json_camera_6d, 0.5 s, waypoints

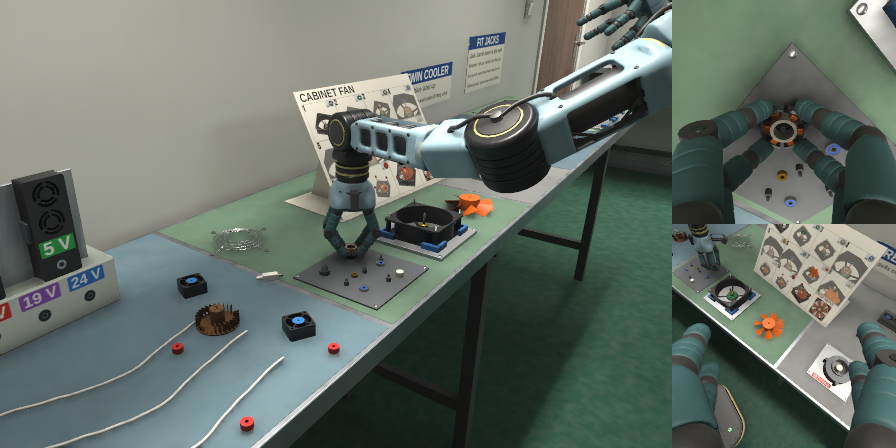R 557 -404 1141, -80 54 26, -2 -47 88, 112, tips 19 -66 131, 19 66 131, -19 66 131, -19 -66 131. L 28 42 1011, 0 92 39, 100 -3 7, 16, tips 19 16 130, 19 -16 131, -19 -16 130, -19 16 130. Base. Camera 462, 0 -92 -39
{"right": {"position": [0.557, -0.404, 1.141], "rotation": [-0.599, -0.699, -0.390, -0.025, -0.471, 0.882], "gripper": 0.112, "thumb": [0.019, -0.066, 0.131], "index": [0.019, 0.066, 0.131], "middle": [-0.019, 0.066, 0.131], "ring": [-0.019, -0.066, 0.131]}, "left": {"position": [0.028, 0.042, 1.011], "rotation": [-0.076, -0.393, 0.916, 0.997, -0.028, 0.070], "gripper": 0.016, "thumb": [0.019, 0.016, 0.130], "index": [0.019, -0.016, 0.131], "middle": [-0.019, -0.016, 0.130], "ring": [-0.019, 0.016, 0.130]}, "base": [0.000, 0.000, 0.000]}

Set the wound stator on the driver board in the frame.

{"right": {"position": [0.557, -0.404, 1.141], "rotation": [-0.600, -0.698, -0.391, -0.025, -0.472, 0.881], "gripper": 0.112, "thumb": [0.019, -0.066, 0.131], "index": [0.019, 0.066, 0.131], "middle": [-0.019, 0.066, 0.131], "ring": [-0.019, -0.066, 0.131]}, "left": {"position": [0.080, -0.028, 1.020], "rotation": [-0.054, -0.394, 0.918, 0.999, -0.018, 0.051], "gripper": 0.001, "thumb": [0.019, 0.008, 0.127], "index": [0.019, -0.004, 0.126], "middle": [-0.019, -0.004, 0.125], "ring": [-0.019, 0.005, 0.126]}, "base": [0.000, 0.000, 0.000]}
